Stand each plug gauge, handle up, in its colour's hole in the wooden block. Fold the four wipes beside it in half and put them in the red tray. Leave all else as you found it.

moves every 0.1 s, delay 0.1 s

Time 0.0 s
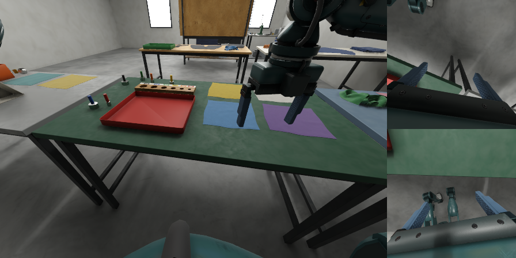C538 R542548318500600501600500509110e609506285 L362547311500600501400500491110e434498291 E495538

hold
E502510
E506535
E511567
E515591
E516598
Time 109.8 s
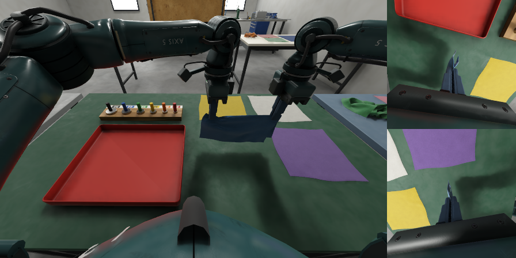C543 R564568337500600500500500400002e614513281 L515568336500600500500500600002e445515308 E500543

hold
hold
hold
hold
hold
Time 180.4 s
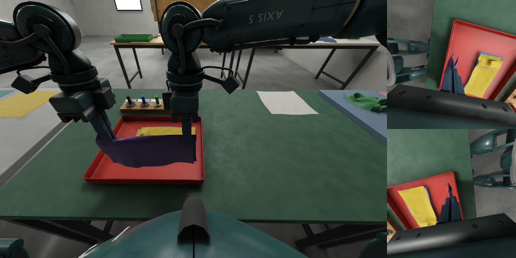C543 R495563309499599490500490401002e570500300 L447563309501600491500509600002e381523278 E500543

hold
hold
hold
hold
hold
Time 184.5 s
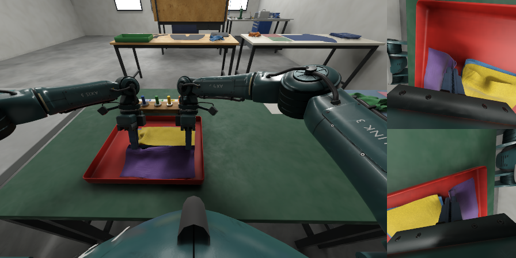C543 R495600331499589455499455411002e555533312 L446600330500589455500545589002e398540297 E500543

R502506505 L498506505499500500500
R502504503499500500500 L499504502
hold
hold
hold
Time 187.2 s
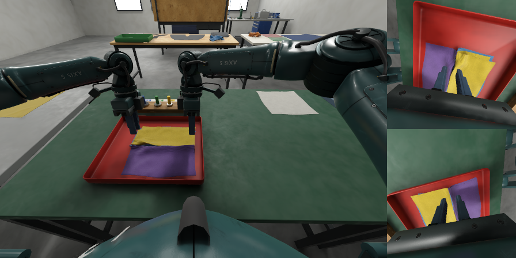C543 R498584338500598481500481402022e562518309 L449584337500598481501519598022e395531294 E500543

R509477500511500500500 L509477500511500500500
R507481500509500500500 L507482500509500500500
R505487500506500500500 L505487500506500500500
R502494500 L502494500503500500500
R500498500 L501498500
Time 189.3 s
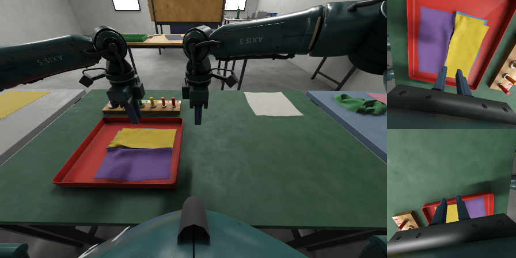C543 R503572338500600499500499400022e569507304 L453572337500600500501500600022e393525292 E500543

B505464500
B505463500
B506462500
B506462500
B505463500
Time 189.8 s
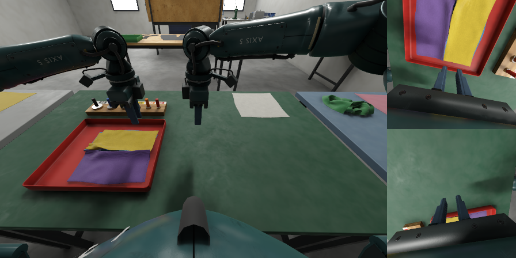C543 R503572338500600499500499400022e569507304 L453572337500600500501500600022e393525292 E500543

B505463500
B505464500
B505465500
B505467500
B505469501
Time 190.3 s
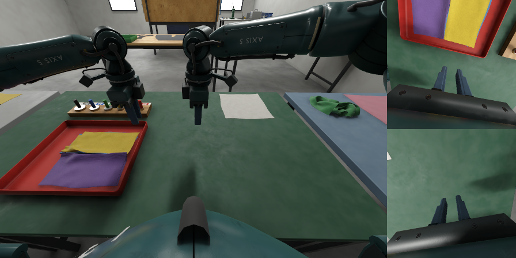C543 R503572338500600499500499400022e571507305 L453572337500600500501500600022e395525292 E500543

B504471501
B504473500
B503476500
B503479500
B503482500
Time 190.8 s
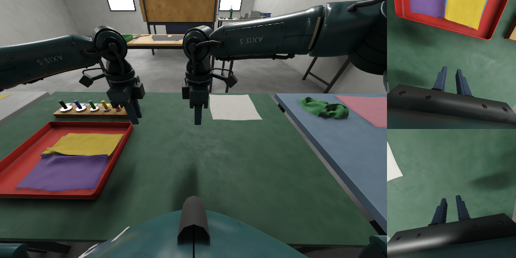C543 R503572338500600499500499400022e569507304 L453572337500600500501500600022e393525292 E500543

B502485500
B501489500
B501493500
B501496500
hold
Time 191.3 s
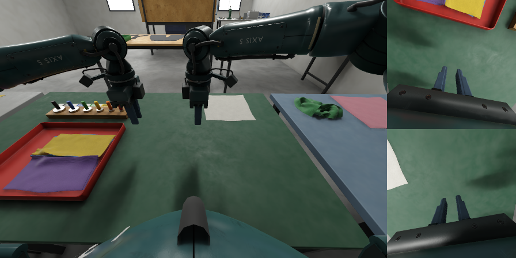C543 R503572338500600499500499400022e569507304 L453572337500600500501500600022e394525292 E500543

hold
hold
R503502503500503500505 L501500500500500500503
R507504507501508501512 L503501501500500500505
R511505512501512501500 L505501501
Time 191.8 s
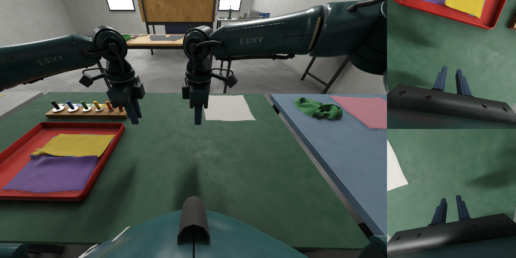C543 R503573338500600499498499400027e570508304 L453572337500600500501500600025e394525292 E500543

R513507515501515501507 L506501501
R514508516502516501500 L506501501
R514508516502516501507 L506502501500500500503
R514508516502516502500 L506501501
R514508516501516502507 L506501501
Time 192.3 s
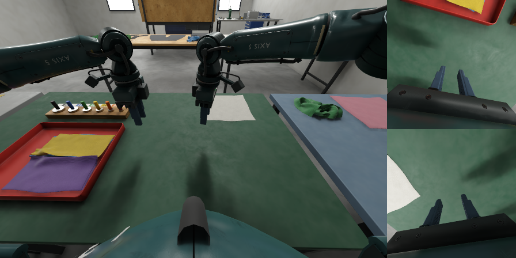C543 R510576346498600503470502404048e574509304 L456573338500600500501500600030e396525294 E500543

R514507516501516501500 L506501501
R514507516502516501507 L506502501500500500504
R514507516502516501500 L507502501
R514508516502516501507 L507501501
R514508516502516501500 L506501501
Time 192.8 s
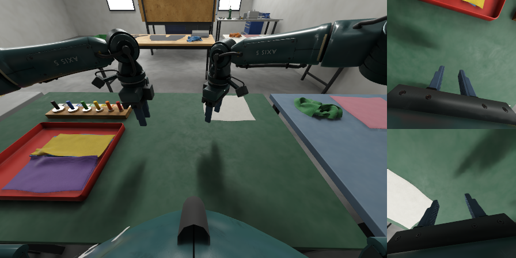C543 R518581355496600506442503418062e577512305 L460574338500600500501500600034e398525296 E500543

R514507516501516501506 L506501501500500500504
R515507516501517502500 L506501501
R515508516502517502507e502502500 L506502501
R514508516502516501500 L506502501
R514507516502515501507 L506501501500500500503
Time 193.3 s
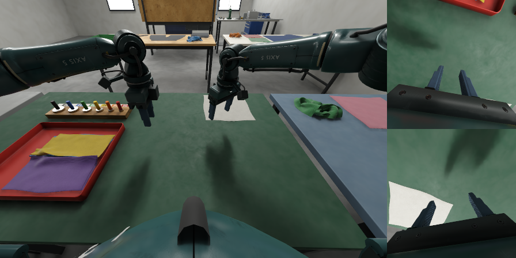C543 R526585364496599510419503441082e579514305 L463574339500600500501500600038e401525297 E500543

R514508516502516501500 L506501501
R515508516502516501507 L506501500
R514507516501516501500 L506502500
R515507516501516501507 L506502501500500500504
R515508516502516501500 L506501501
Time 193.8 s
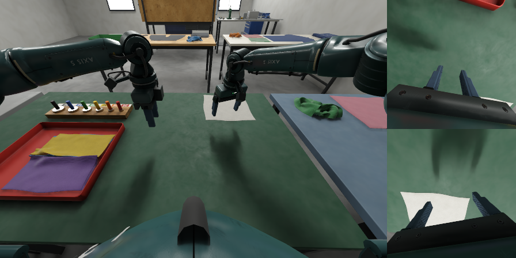C543 R534589374497599514405502469096e579517306 L467575339500600500501500600041e403526299 E500543

R515507516502516501507 L506501501
R513508515502516501500 L506501501
R512510515502515501500 L506501501500500499503
R510512514501509501500 L507501501
R507515513 L507501501
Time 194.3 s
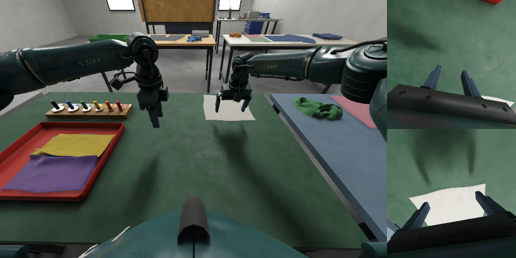C543 R543594383500598518400500501110e576524308 L470576340500600500501500600048e406526301 E500543

R505517512 L506501501
R504518511 L506502501500500500504
R503517510 L506502501
R502515509 L506501501
R501511506 L506501501
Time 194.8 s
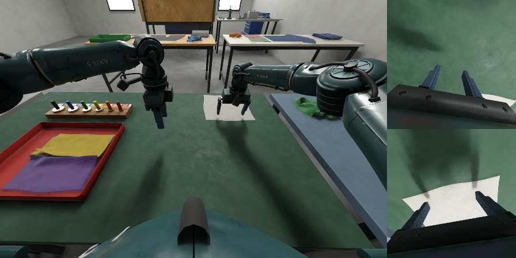C543 R545603389500598518400500501110e572531311 L474576341500600500501500600052e409526302 E500543

R501508503 L506501501500501500503
R500505501 L505501501
R500503500 L503501501
hold
L501500500
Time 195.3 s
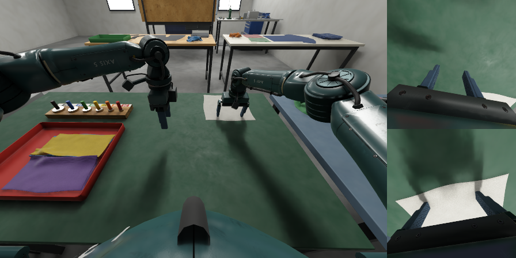C543 R545607390500598518400500501110e570535311 L476577341500600500502500600055e411526303 E500543

hold
hold
R500501500
R500503500
R500503498
R500502495
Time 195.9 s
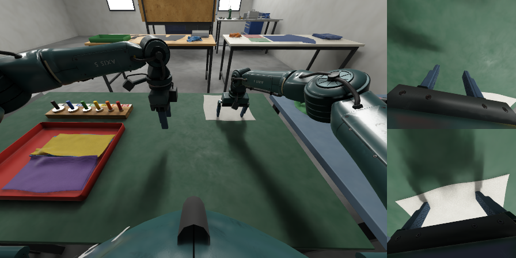C543 R546607390500598518400500501110e570535311 L477577341500600500502500600055e411526304 E500543

R500502491
R500502488
R500503484
R500503481
R500502479
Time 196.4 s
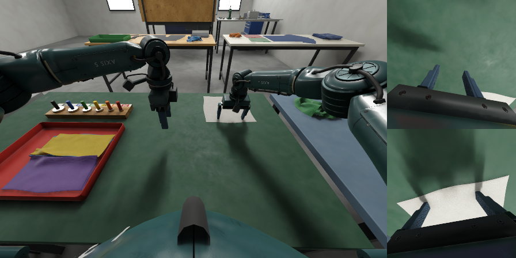C543 R545607385500598519400500501110e575531310 L477577341500600500502500600055e411526303 E500543

R499502478e519495494
R499502478e518494493
R500502477
R500502477
R500503476e515496493
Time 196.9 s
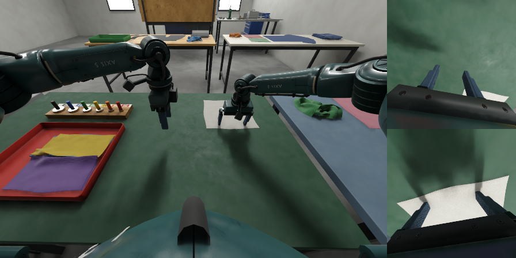C543 R545607372500598519400500501110e586525306 L477577341500600500502500600055e411526304 E500543

R500502477e517499492
R500502476e515499493
R500502476e513497493 L500500500
R500502477
R500502477
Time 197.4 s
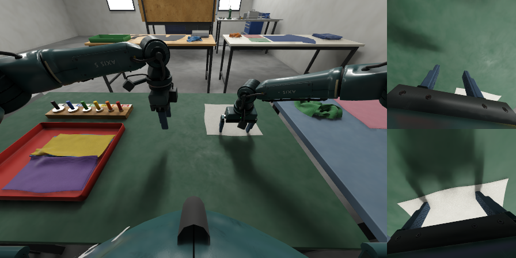C543 R545607362500598519400500501110e593523302 L477577341500600500502500600055e411526304 E500543

R500502477
R500502476e512501493
R499502477e513505493
R500502477e512504493
R500502477
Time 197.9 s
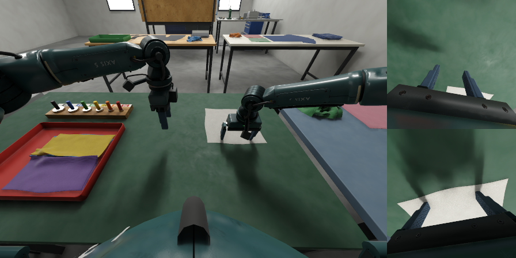C543 R545607349500598519400500501110e600522297 L477577341500600500502500600055e411526303 E500543

R500502476
R500502476
R500502477
R500502477
R500502477
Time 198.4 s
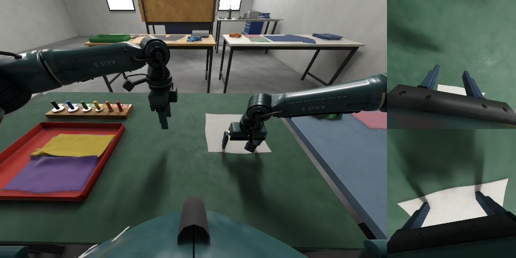C543 R545607337500598519400500501110e605521294 L477577341500600500502500600055e411526303 E500543

R500502476
R500502476e511508493
R500502478e510510494
R500502482
R500502486
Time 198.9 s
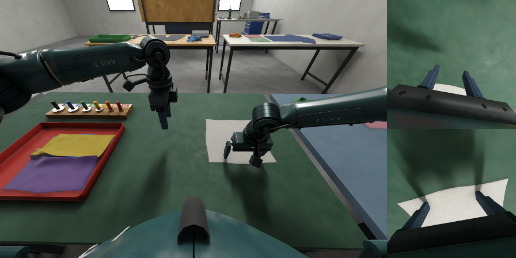C543 R545608326500598519400500501110e609524291 L477577341500600500502500600055e411526303 E500543

R500502492
hold
hold
R500498498 L502500501
R500495498 L504500501
R500489500 L506501501
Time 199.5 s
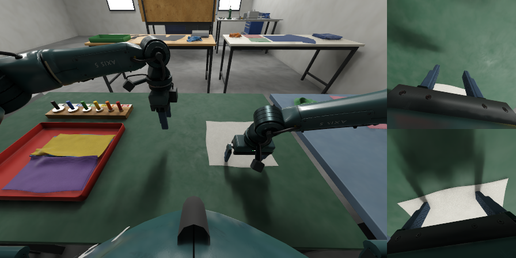C543 R545607324500598518400500501110e610523290 L477577341500600500502500600055e412526304 E500543

R501486501500499500497 L507501502
R503489503499495499500 L507501503
R505492505499490499495 L508501503
R507495508499486499500 L508501502
R508497508498483499495 L508501502
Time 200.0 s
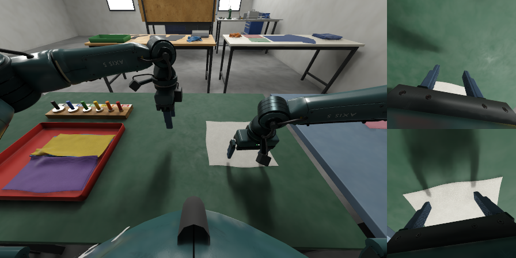C543 R546602325499598517400501493102e611521288 L481578342500600500502500600055e415526305 E500543

R508498508498483498500 L508501503
R508498509499483498496e502498497 L508501503
R509497509499483499500e503499496 L507501502
R509497509499483499495e504500496 L508501502
R509497509498483499500 L509501503
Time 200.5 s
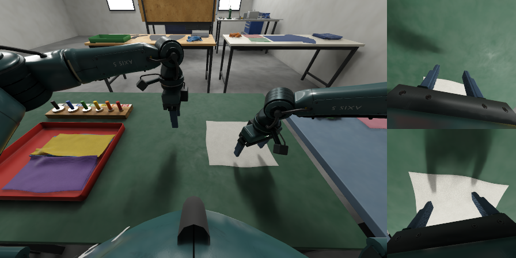C543 R551600330497599514408503461093e613521286 L485578344500600499502501600055e419527307 E500543

R509497508498483498495 L511502503
R508498508499483498500 L515504503
R508498509499483499496 L518506502501499500500
R509497509499483499500 L520507502
R509497508498483499495 L521507503500500500500
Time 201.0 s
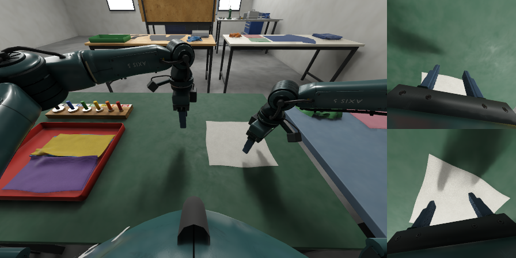C543 R555598335496599510425504434079e614522285 L492580345500600500501500600055e426527309 E500543

R509498508498483499500 L522508503
R509498509499483498496 L522508502
R509497509499483498500 L521507502
R508497508499483499495e498499502 L521507503
R509498508499483499500e497497502 L521508503
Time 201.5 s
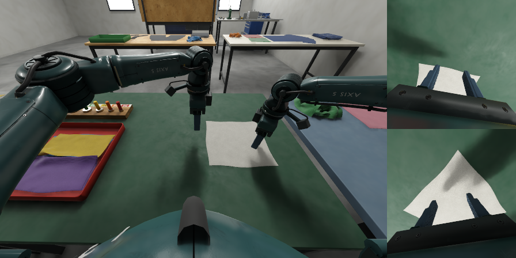C543 R561597340497600505454503411066e614523285 L506584347500600500501500600055e440530311 E500543

R510497509499483498496 L521508503
R509497509498483498500 L520508503500499500500
R509498509498483499495 L519509502
R509498508499483499500 L514512501
R508499508499484499500 L509515500
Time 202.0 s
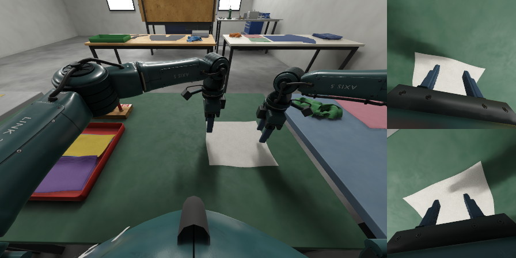C543 R566595344498600501482501402056e613523287 L516589348500600500500500600055e450532311 E500543

R506503509499489499500 L506517500
R503507509500494499500 L506517500
R502507507 L504514500
R501506505 L503509500
R500504503 L502504500
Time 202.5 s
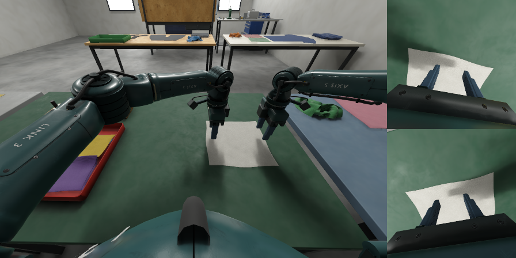C543 R569597349500600500500500400056e611525289 L520597348500600500500500600055e455537311 E500543

hold
hold
R500501499 L500504500
R500503500 L500509500
R499505500 L501514500
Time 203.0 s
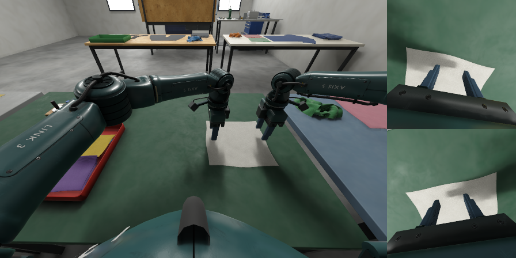C543 R568598350500600500500500400056e611525290 L520599348500600500500500600055e455538311 E500543

R499506500 L501517500
R499506500 L501515500
R500506500 L500510500
R500506500 L500506500
R500506500 L500505500
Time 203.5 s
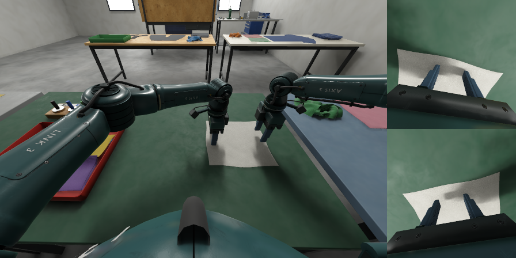C543 R568601350500600500500500400056e610527290 L520606348500600500500500600055e456542311 E500543

R499505500 L500504500
R499504500
L500503500
hold
hold
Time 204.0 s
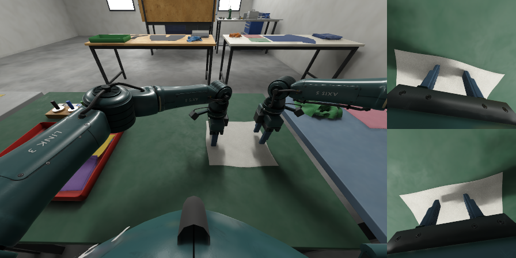C543 R568604350500600500500500400056e610528291 L521607348500600500500500600055e456543311 E500543

L500502500500500500493
hold
hold
hold
L500502500500500500493
hold
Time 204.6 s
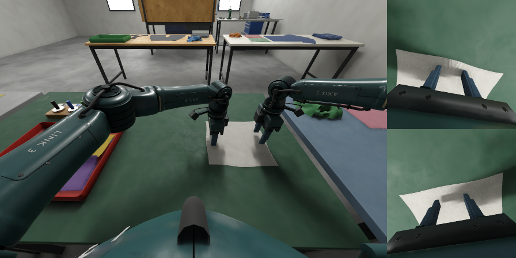C543 R568604350500600500500500400056e610528291 L521607348500600500500500600049e456543311 E500543

hold
hold
L499502500499500500493
hold
hold
